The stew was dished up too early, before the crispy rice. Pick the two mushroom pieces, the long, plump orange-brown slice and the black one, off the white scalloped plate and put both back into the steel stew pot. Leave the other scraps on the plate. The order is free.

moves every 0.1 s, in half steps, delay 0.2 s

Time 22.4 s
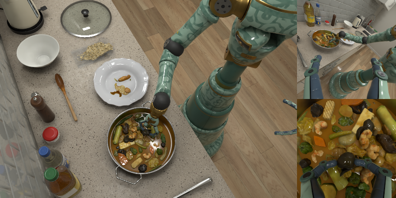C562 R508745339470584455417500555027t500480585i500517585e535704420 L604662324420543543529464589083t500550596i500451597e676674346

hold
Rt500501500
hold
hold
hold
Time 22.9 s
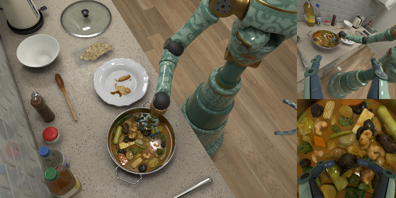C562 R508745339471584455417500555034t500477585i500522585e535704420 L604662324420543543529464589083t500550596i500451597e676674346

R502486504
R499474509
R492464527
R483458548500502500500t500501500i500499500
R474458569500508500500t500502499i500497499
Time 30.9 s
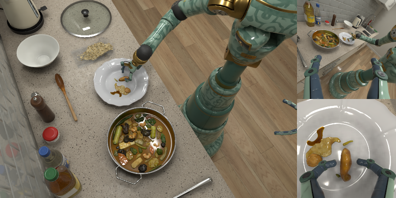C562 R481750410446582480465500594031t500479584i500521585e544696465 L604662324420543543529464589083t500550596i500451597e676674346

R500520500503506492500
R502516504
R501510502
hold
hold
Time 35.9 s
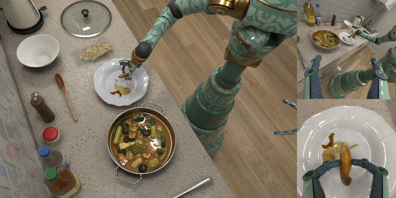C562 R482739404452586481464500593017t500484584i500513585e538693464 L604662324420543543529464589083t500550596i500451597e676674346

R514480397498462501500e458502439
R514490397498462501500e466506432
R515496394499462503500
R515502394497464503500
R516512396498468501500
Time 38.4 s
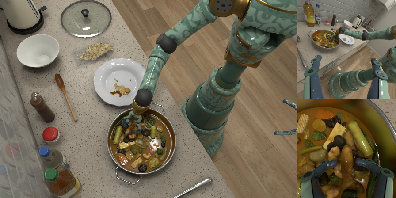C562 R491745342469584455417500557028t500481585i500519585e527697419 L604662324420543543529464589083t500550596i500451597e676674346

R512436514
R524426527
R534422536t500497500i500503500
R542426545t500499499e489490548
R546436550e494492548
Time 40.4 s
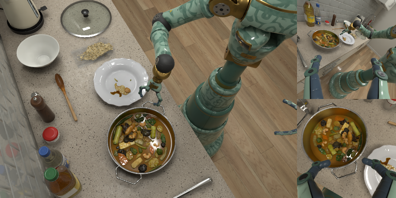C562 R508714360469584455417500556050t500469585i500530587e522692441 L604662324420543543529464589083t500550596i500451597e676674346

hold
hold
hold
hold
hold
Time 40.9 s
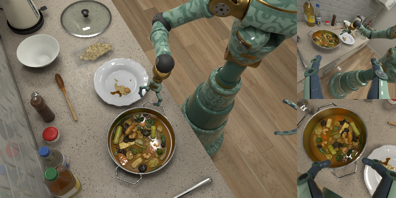C562 R508714360469584455417500556050t500469585i500530587e522692441 L604662324420543543529464589083t500550596i500451597e676674346

hold
hold
hold
hold
hold
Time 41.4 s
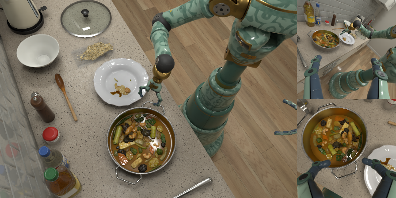C562 R508714360469584455417500556050t500469585i500530587e522692441 L604662324420543543529464589083t500550596i500451597e676674346

done
